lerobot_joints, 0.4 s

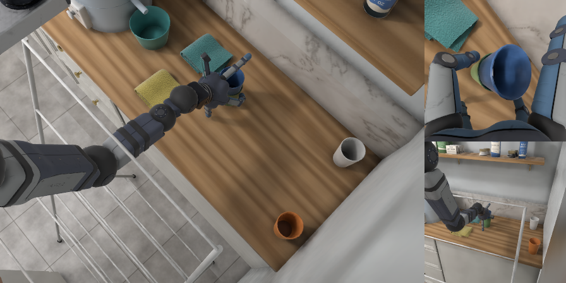R joints -1 16 71 0 -41 90, 574 11 96, 72 2 -69, 2 -100 0, 77, tips 0 -47 147, 112 0 132, 0 46 147, -115 0 129. Torso joints 565. Base. Camera 142 -329 1150, 24 22 -94, 72 -69 2
{"j1.pos": -1.1, "j2.pos": 16.4, "j3.pos": 70.7, "j4.pos": -0.2, "j5.pos": -41.0, "j6.pos": 89.9, "grip.pos": 51, "thumb_x.pos": 0.0, "thumb_y.pos": -47.0, "thumb_z.pos": 146.6, "index_x.pos": 111.6, "index_y.pos": 0.0, "index_z.pos": 131.9, "middle_x.pos": -0.3, "middle_y.pos": 46.1, "middle_z.pos": 146.6, "ring_x.pos": -115.0, "ring_y.pos": 0.0, "ring_z.pos": 128.8, "t1.pos": 564.7, "forward.pos": 0.0, "left.pos": 0.0, "turn_left.pos": 0.0}

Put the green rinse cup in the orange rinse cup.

{"j1.pos": -1.0, "j2.pos": 17.1, "j3.pos": 68.9, "j4.pos": -0.2, "j5.pos": -39.8, "j6.pos": 89.9, "grip.pos": 35, "thumb_x.pos": 0.0, "thumb_y.pos": -37.0, "thumb_z.pos": 145.3, "index_x.pos": 113.0, "index_y.pos": 0.0, "index_z.pos": 130.1, "middle_x.pos": -0.2, "middle_y.pos": 33.5, "middle_z.pos": 144.9, "ring_x.pos": -112.8, "ring_y.pos": 0.0, "ring_z.pos": 131.0, "t1.pos": 564.7, "forward.pos": 0.0, "left.pos": 0.0, "turn_left.pos": 0.0}
